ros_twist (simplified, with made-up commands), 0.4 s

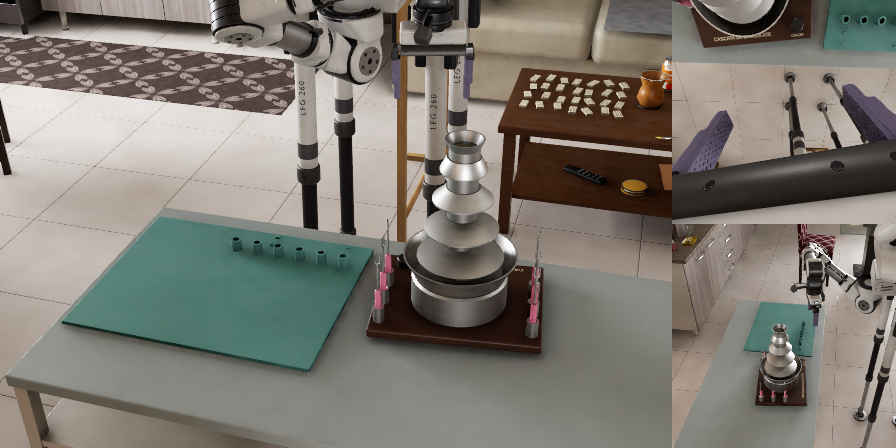R 498 233 361, 0 0 -100, 26 -97 0, 110. Base. Camera 1972 572 1024, -80 -29 -53, -32 95 -4

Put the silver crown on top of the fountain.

finished: true
